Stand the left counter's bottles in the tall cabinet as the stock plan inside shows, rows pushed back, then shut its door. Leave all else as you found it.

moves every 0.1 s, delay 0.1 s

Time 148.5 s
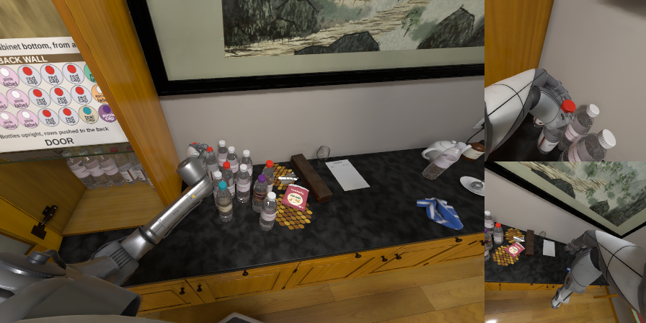C545 R610538299500600500528500596104t509490633i525612635m507613635r489613631e654535223 L462642409550554567580500440022t515471634i525431635m506434635r489455561e413636286 E516545

Lt501478493
L499498498t500478493
L499497498t500478493
Lt500478493
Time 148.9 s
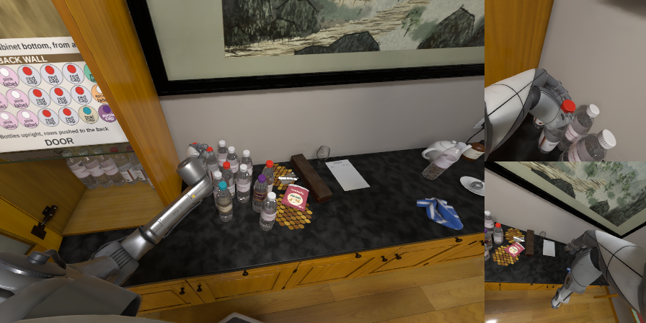C545 R610538299500600500528500596104t509490633i525612635m507613635r489613631e654535223 L462642409550554567580500440022t515471634i525431635m506434635r489454560e413636286 E516545

Lt500478493
Lt500478493
Lt500478493
Lt500478493
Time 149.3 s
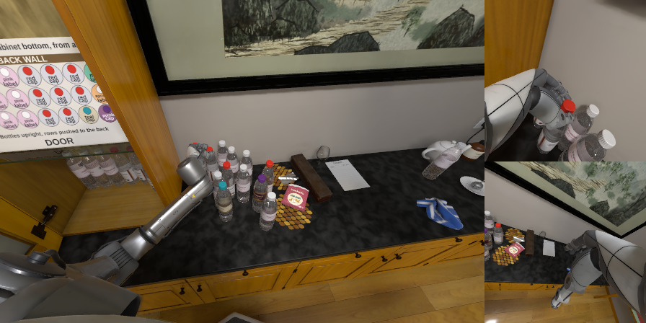C545 R610538299500600500528500596104t509490633i525612635m507613635r489613631e654535223 L462641409550554567580500440022t515471634i525431635m506434635r489454560e413636286 E516545

L499498498t500478493i499511497
Lt499478493
L498498497t499478493
L496498487500499499500t499478493
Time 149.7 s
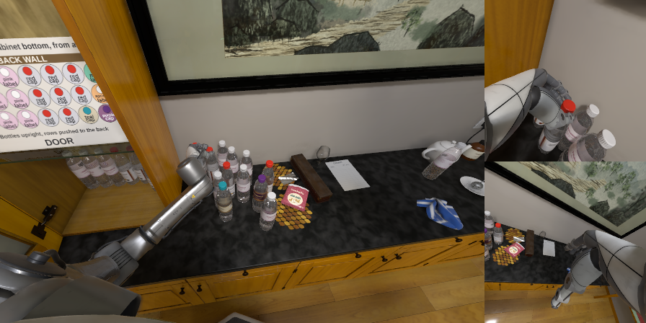C545 R610538299500600500528500596104t509490633i525612635m507613635r489613631e654535223 L462641408550554567580500440022t515471634i526431635m506433635r489454560e413636286 E516545

L493498475500497499500t499478493e495505483
L491497462500496500500t499478493m500509496e493507472
L489498452500495500500t499478493e494509463
L488498446500494500500t499479493i498512496e496510457
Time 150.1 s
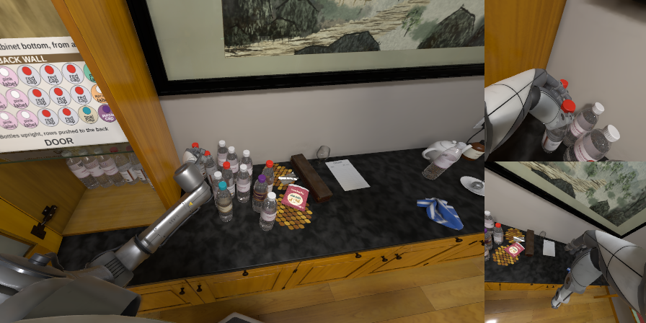C545 R610538299500600500528500596104t509490633i525612635m507613635r489613631e654534223 L459641399548554569582500443022t515471634i526431635m506433635r489454560e411638277 E516545

L487499445500493500500t499478493e497508455
L487499446500493500500t499478493e498506454
L487499447500493499500t499478493e499504453
L485499447500493499500t498478493e498501451
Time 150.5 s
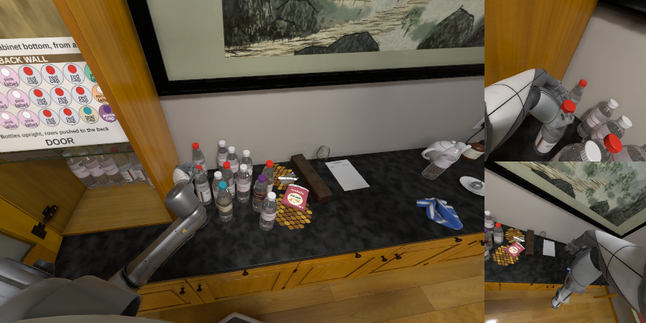C545 R610538299500600500528500596104t509490633i525612635m507613635r489613631e654535223 L454641377541555573587500451022t515471634i525431635m506434634r489454560e409641258 E516545

L482499448500494500500t498478493e496497450
L477499451500494500500t498478493e493493451
L473498455500494500500t498478493e490489453
L466498461500495500500t498478493e485485456
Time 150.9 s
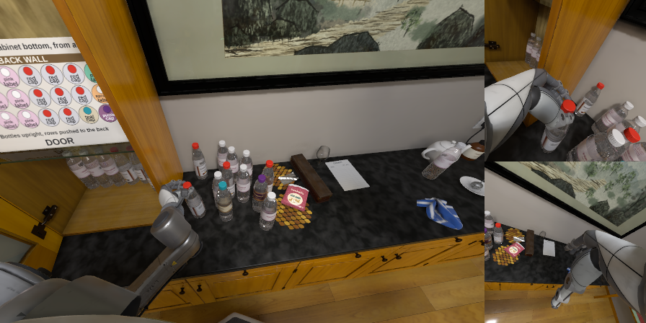C545 R610538299500600500528500596104t509490633i525612635m507613635r489613631e654535224 L446641355534555576591500460022t515471634i525432635m506434634r489454560e407640236 E516545

L460498468500495500500t498478494e481481460
L456497478500495500500t498478493m500508497e478480470
L456495489500496500500t498478493e477480480
L458495499500497500500t498478493i499511497e479484491
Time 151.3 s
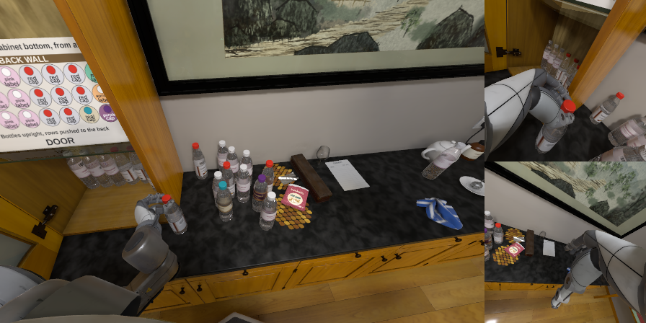C545 R610538299500600500528500596104t509490633i525612635m507613635r489613631e654535224 L430640342528555579594499467022t515471634i525432635m506434634r489454560e399632220 E516545

L459496506500497500500t498478493e480487499
L458496514500496500500t497478493e479489508
L455495521500496500500t497478493e478490516
L455495527501497500500t497478493e479491521
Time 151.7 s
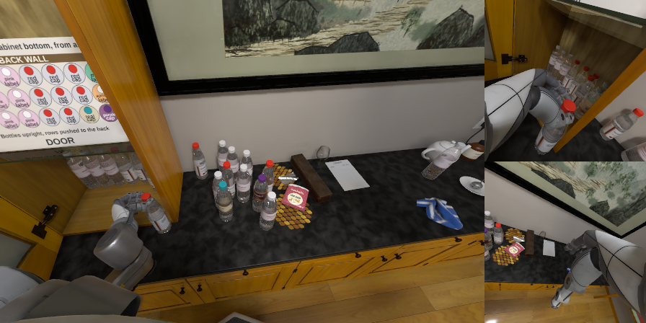C545 R610538299500600500528500596104t509490633i525612635m507613635r489613631e654535224 L412639345525555579596499471022t515471634i526432636m507434635r489454560e390626219 E516545

L456496530500497500500t497478493e480492525
L457496531500496500500t497478493e482493528
L458496533500496501500t497478493e484493530
L461496534500497501500t497478493e486494532
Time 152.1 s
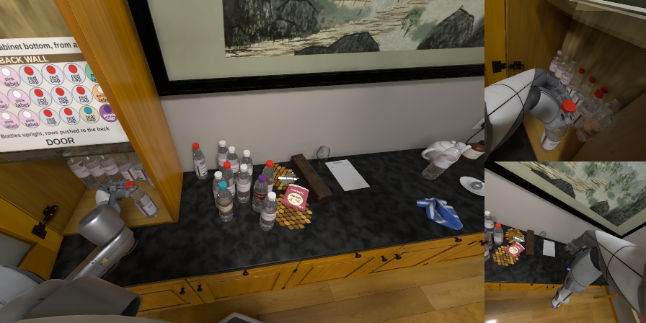C545 R610538299500600500528500596104t509490633i525612635m507613635r489613631e655535224 L393638358522555580597498474022t515471634i526432636m507434635r489454560e381622228 E516545

L464496535500497500500t497478493e488495534
L474498535t497478493e493498535
L484499534500498501500t497478493e498500535
L493500532t497478493e502503534
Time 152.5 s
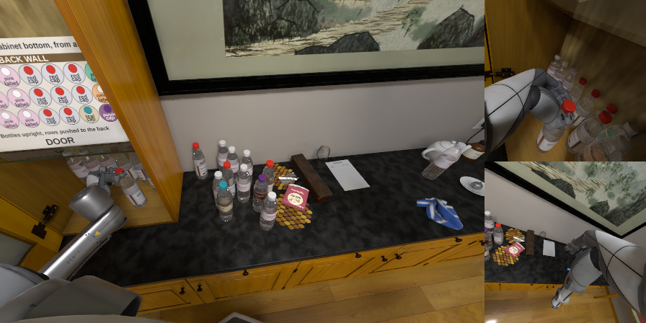C545 R610538299500600500528500596104t509490633i525612635m507613635r489613631e655535224 L378638374520555581597498478022t515471634i526432636m507434635r489454560e376619242 E516545

L498501529501499500500t497478493i498511496e504504531
L500502524t497478493e505503526
L500501519t497478493
L500500515t497478493
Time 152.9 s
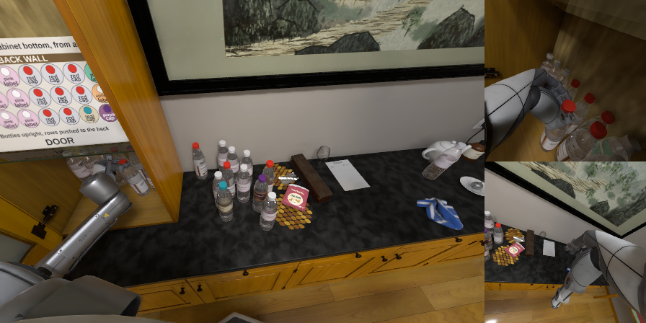C545 R610538299500600500528500596104t509490633i525612635m507613635r489613631e655535223 L376639387518555582598499479022t515471634i526432635m507434635r489454560e377620254 E516545

L500500511t497478493
L500500509t497478493
L501499508t496478493
L501500504t496478493
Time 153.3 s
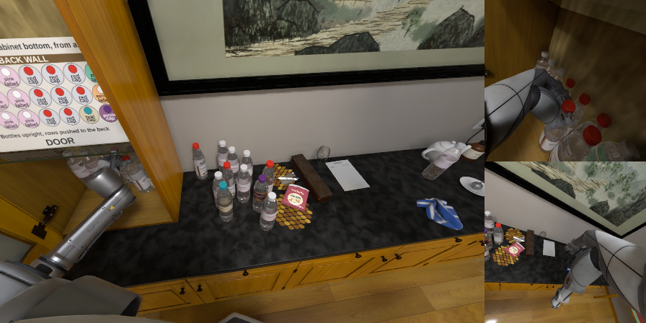C545 R610538299500600500528500596104t509490633i525612635m507613635r489613631e655535223 L376640393518555582598499479022t515471634i526432635m507434635r489454560e379621260 E516545

L501502500t497482495i499509498m500507498
Lt499493498i500503499m500503499
L500500498499500500500t500501500i500499500m500499500
hold
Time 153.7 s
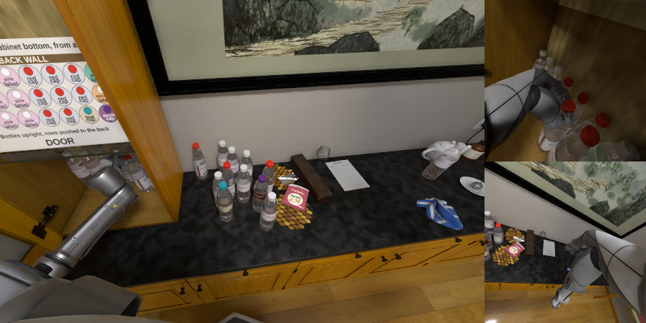C545 R610538299500600500528500596104t509490633i525612635m507613635r489613631e654535223 L376641394518555582598499479023t515471634i526431636m507433635r489454560e379622261 E516545

L499500499500500500500m500499500
Lt500500499i500499500m500499500
Lt500502500i500497500m500497500
Lt499506500i500492500m500492500r500501503
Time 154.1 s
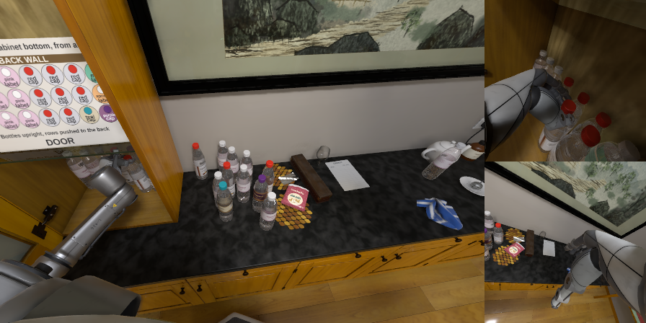C545 R610538299500600500528500596104t509490633i525612635m507613635r489613631e654535223 L376641395518555581598499479026t515473634i526430636m507432635r489454560e379622262 E516545

Lt499506500i500492500m500490500r500502506
Lr500502508
Lt500500501r500502507
Lt500498500r500501505
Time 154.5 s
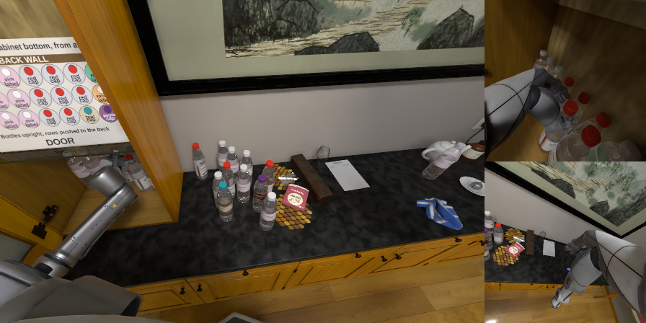C545 R610538299500600500528500596104t509490633i525612635m507613635r489613631e654535223 L376641394518555581598499479041t514479634i526422636m507422635r489456565e379622262 E516545

hold
Lr500500502
hold
hold
L501496488e495497491
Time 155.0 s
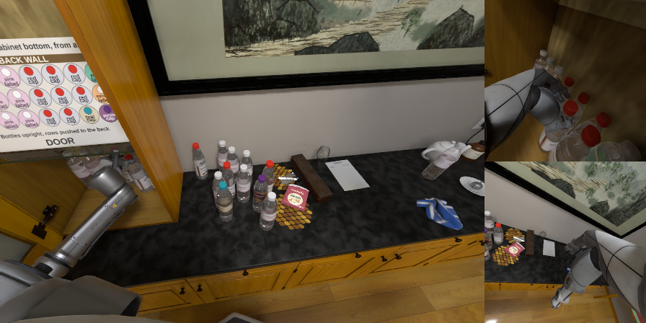C545 R610538299500600500528500596104t509490633i525612635m507613635r489613631e654535223 L376641395518555581598499479040t514477634i526421636m507421635r489457571e379622262 E516545

L504494476e493497480
L513494465500501500500e497500471
L522496459500502500500e502504466
L530498457501502500500e506506465
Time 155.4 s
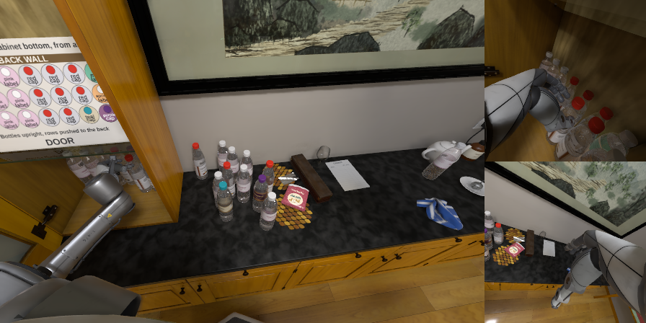C545 R610538299500600500528500596104t509490633i525612635m507613635r489613631e655535223 L379640383519556581598499478040t514477634i526421636m507421635r489457571e378621253 E516545

L535500458501502500500e509507466
L537501460500502500500e512508468
L538501461500503500500e514508469
L539501461e516508470
